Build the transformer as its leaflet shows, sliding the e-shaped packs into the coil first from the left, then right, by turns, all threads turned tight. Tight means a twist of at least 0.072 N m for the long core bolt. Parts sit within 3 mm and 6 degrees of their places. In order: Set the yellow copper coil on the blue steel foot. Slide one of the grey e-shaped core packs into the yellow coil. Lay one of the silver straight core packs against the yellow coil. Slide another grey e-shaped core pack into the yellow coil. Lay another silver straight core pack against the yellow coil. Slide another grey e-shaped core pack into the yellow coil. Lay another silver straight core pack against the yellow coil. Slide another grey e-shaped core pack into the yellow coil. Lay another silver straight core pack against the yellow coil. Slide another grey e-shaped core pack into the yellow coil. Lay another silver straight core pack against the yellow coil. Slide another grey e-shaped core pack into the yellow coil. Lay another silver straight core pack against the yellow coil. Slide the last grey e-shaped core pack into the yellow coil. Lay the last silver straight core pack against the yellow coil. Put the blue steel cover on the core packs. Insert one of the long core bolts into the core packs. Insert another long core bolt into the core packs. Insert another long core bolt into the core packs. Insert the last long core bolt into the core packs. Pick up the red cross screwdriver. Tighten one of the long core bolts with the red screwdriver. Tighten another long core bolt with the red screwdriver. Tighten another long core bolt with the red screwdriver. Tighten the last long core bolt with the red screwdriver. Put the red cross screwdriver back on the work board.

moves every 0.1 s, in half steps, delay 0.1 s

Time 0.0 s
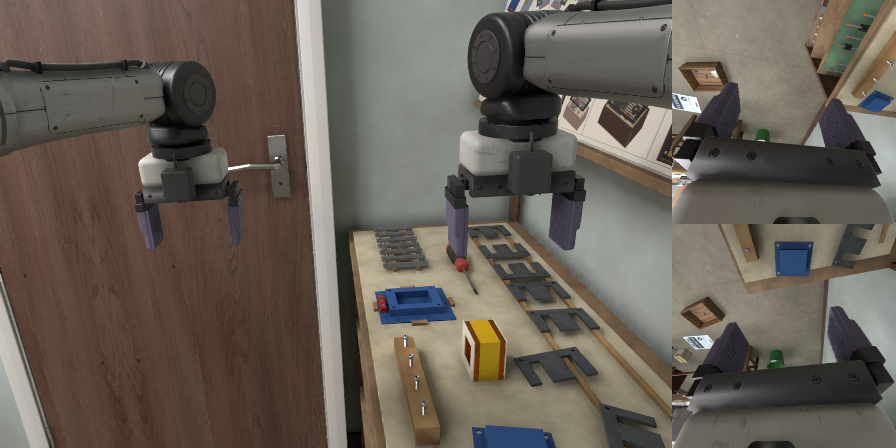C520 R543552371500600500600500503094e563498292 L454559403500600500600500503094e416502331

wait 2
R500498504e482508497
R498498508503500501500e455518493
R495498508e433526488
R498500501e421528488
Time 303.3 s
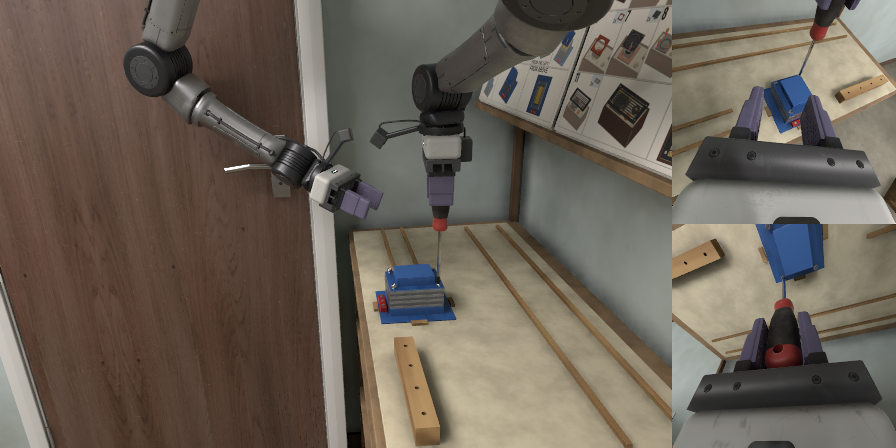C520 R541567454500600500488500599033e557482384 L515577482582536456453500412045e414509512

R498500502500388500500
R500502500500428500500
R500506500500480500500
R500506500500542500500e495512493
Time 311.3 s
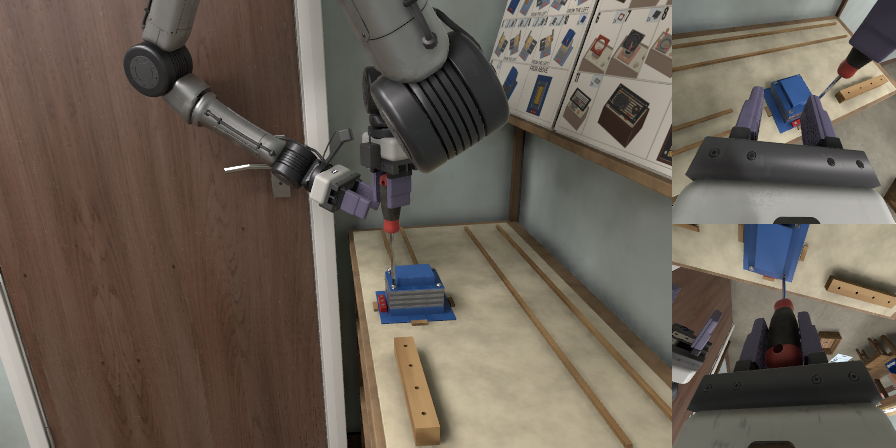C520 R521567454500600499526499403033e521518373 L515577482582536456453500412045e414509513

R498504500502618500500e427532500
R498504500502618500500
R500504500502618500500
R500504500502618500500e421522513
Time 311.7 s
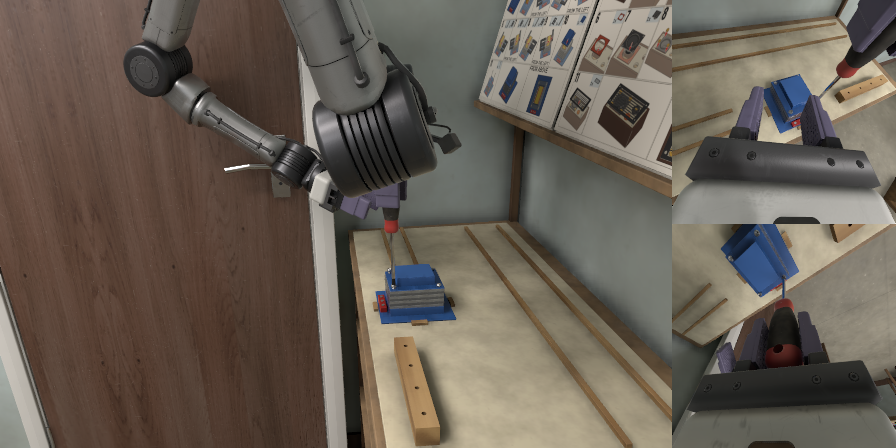C520 R521567454500600499445500417033e506524374 L515577482582536456453500412045e414509512

R498504500502610500500
R500504500502572502500
hold
hold
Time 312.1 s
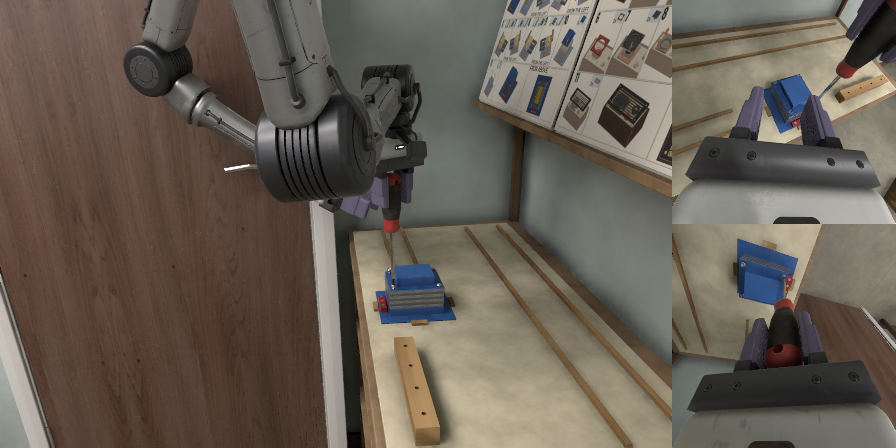C520 R521567454500600499410500456033e496526377 L515577482582536456453500412045e414509512

R498504500502500500500
R498502500502498500500
R498500500502488500500
R498496502500472500500
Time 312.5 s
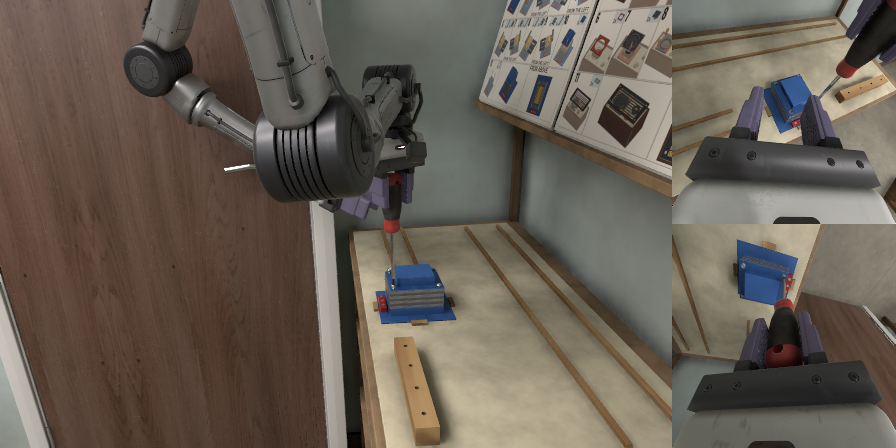C520 R521567454500600500412500453033e496526376 L515577482582536456453500412045e414509512

R498494502500436500500e550490487
R500496500502402502500
R502498498502386502500
R502500498500382500500e579474487
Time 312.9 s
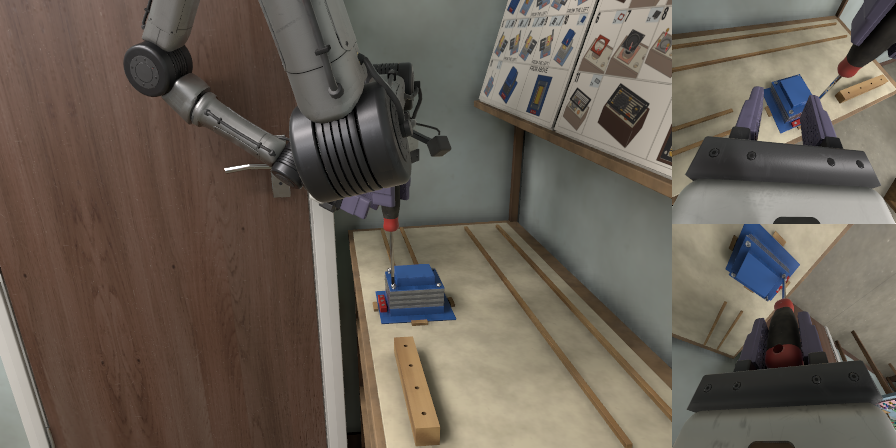C520 R521566454500600500455500411033e508523373 L515577482582536456453500412045e414509512

R500500502500382500500
R502500500500382500500
R500498500500382500500e573462500
R500498500500382500500
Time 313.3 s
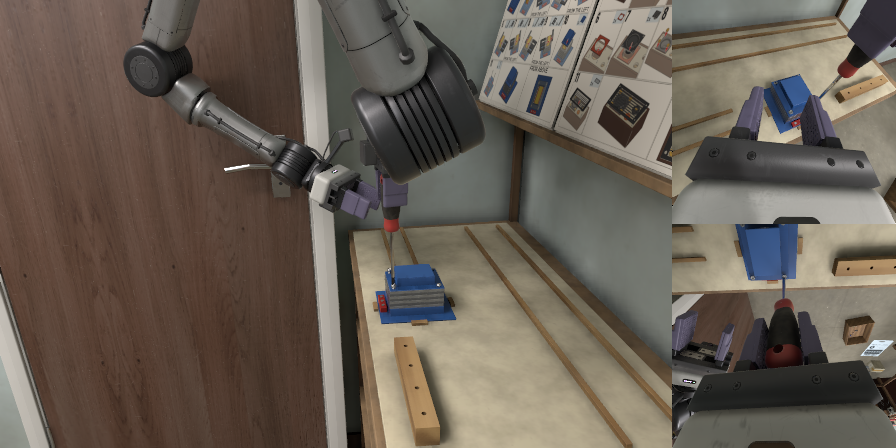C520 R521566454500600500538500408033e524517372 L515577482582536456453500412045e414509512

R502500500500382500500
R500500500500382502500
R500500500500382500500e560454517
R500500500500382500500
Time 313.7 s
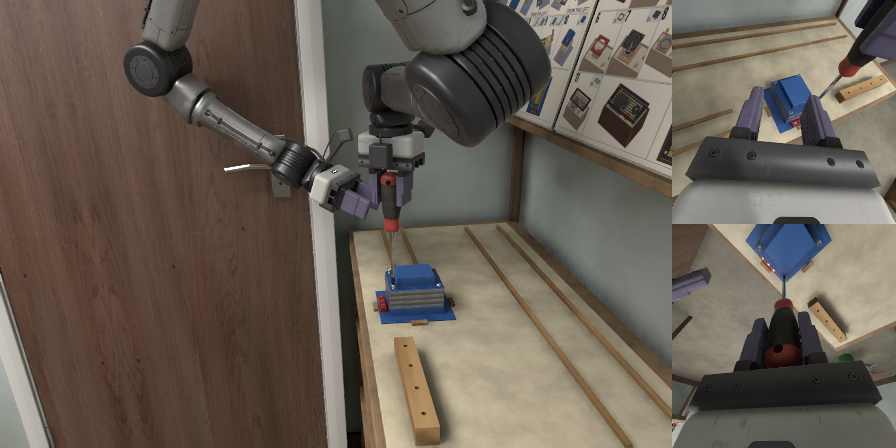C520 R521566454500600500595500468033e537508375 L515577482582536456453500412045e414509512

R500498500500384500500
R500498502500384500500
R500498502500382500500
R500500500500382500500e542448530
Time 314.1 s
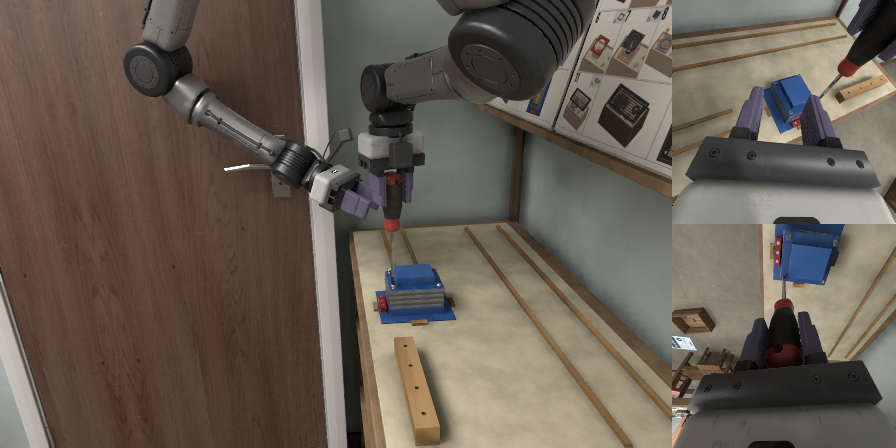C520 R521566454500600500586500550033e546498379 L515577482582536456453500412045e414509512

R500500500500382500500
R500500500500382500500
R500498500500382500500
R498498500500382500500
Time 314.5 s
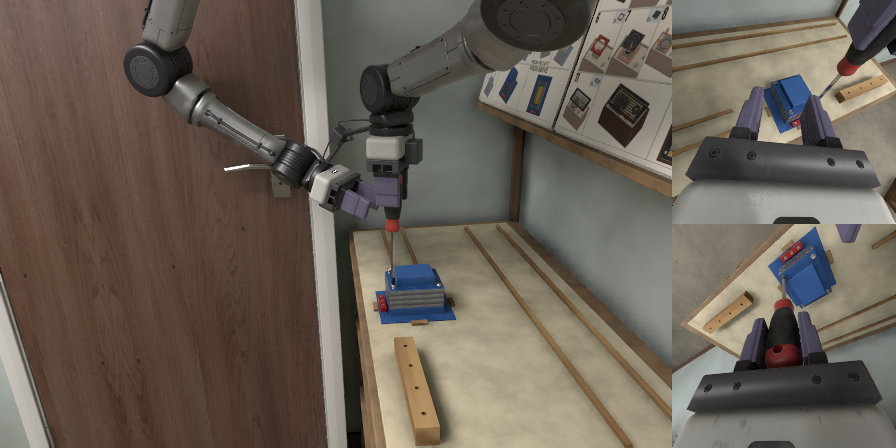C520 R521566454500600500518500598033e553488386 L515577482582536456453500412045e414509512

R500498502502382500500
R500500502500388500500
R500504500500428500500
R500506500500482500500
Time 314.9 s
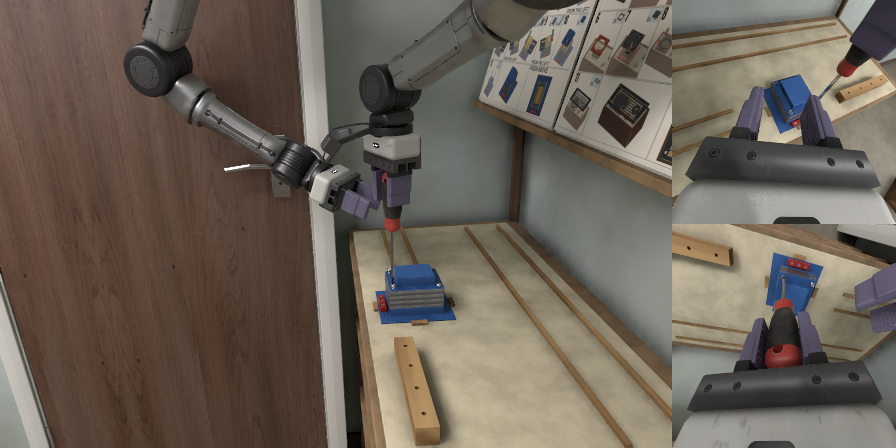C520 R521566454500600500448500585033e556480393 L515577482582536456453500412045e414509512

R500506500502546500500e493516489
R498502500500594500500
R498502500500616500500
R500502500502622502500
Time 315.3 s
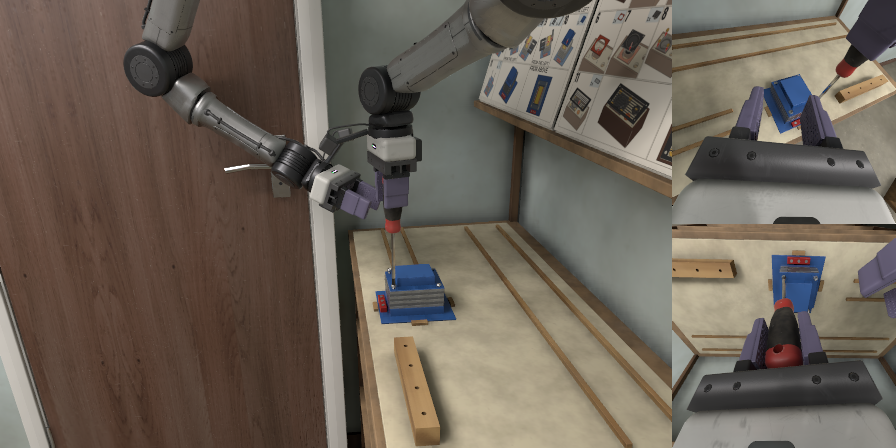C520 R521567454501600499498501600033e554485389 L515577482582536456453500412045e414509512

R500502500502622502500
R500502500502622502500
R500502500500622502500
R500502500502622502500
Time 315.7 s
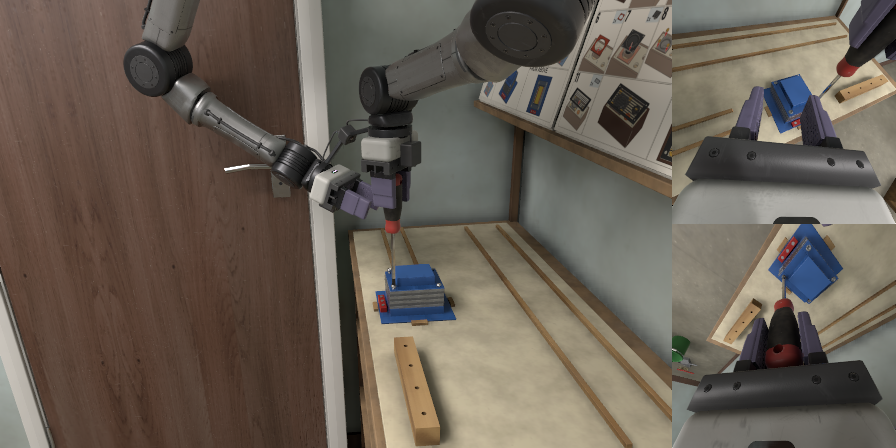C520 R521567454500600500576500565033e547496381 L515577482582536456453500412045e414509512

R500502500502622502500e460548472
R500502500502622500500
R500502502500622502500
R500502500502622502500
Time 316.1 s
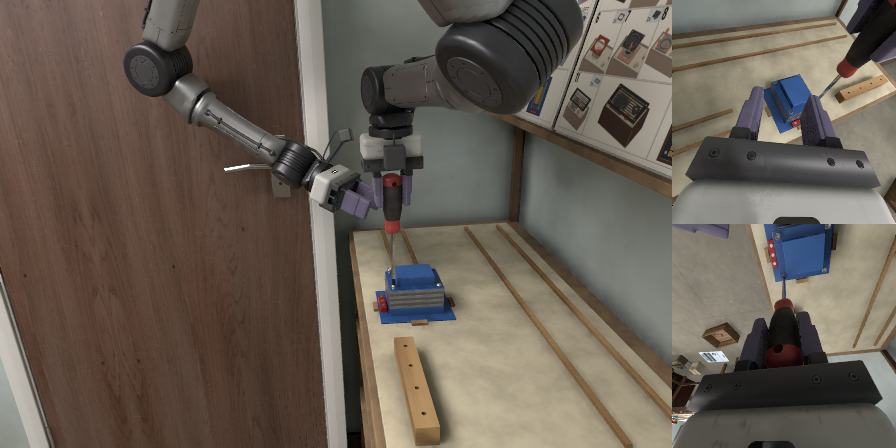C520 R521567454500600500598500483033e538506376 L515577482582536456453500412045e414509512

R500502500502620500500e446546482
R498502500502620500500
R500502500500620502500
R500502500502622502500e432538492
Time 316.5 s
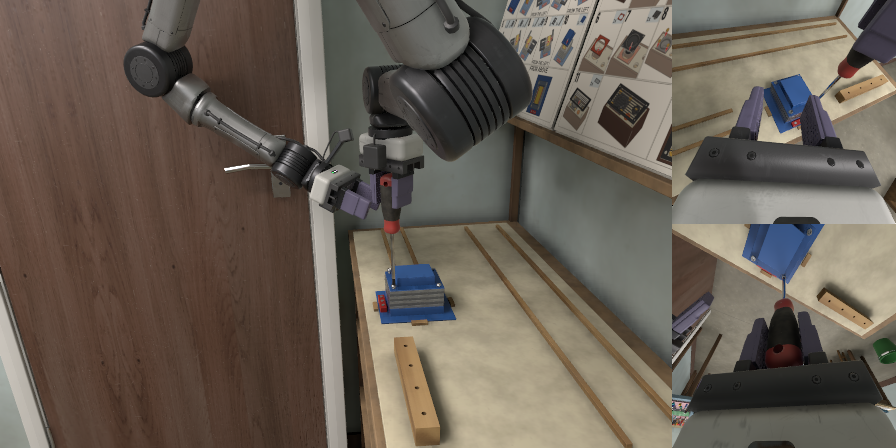C520 R521567454500600500550499414033e526516373 L515577482582536456453500412045e414509513

R500502500502622502500
R498502500502622500500
R498502502500620500500e424530507
R500502502500620502500
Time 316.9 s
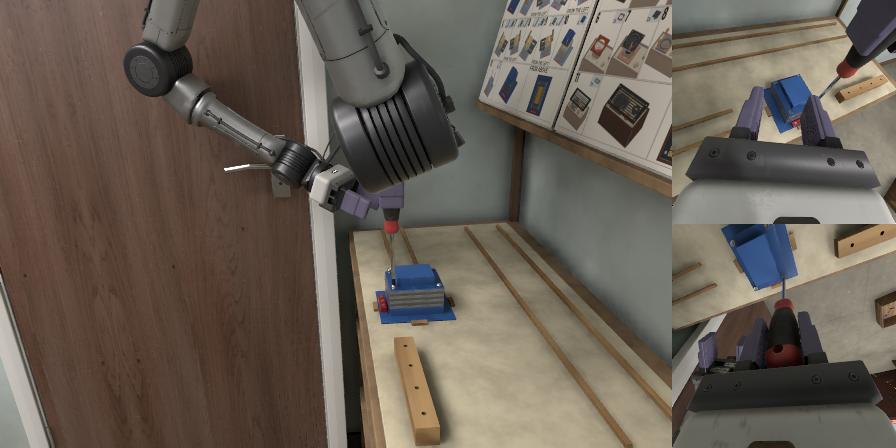C520 R521567454501600500465500406033e511523373 L515577482582536456453500412045e414509513

R500502502502620502500
R498502500502614500500e425518518
R498502500502574500500
hold
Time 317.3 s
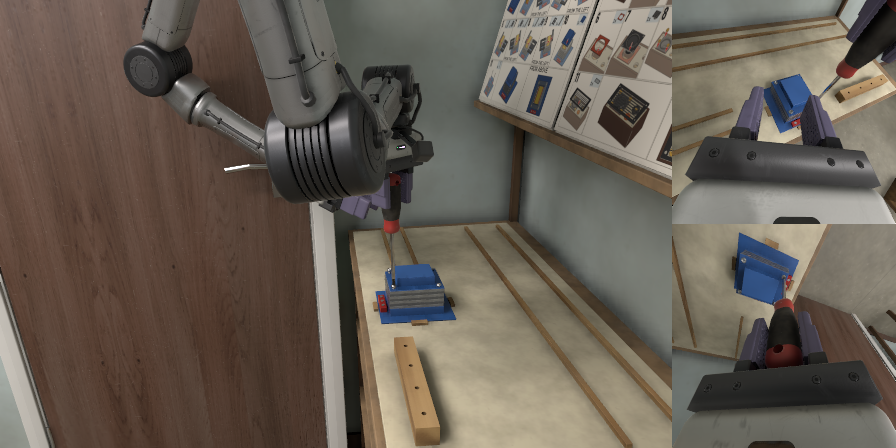C520 R521567454501600500411500455033e497526376 L515577482582536456453500412045e414509512

hold
hold
R500498502500488500500
R500496502500470500500
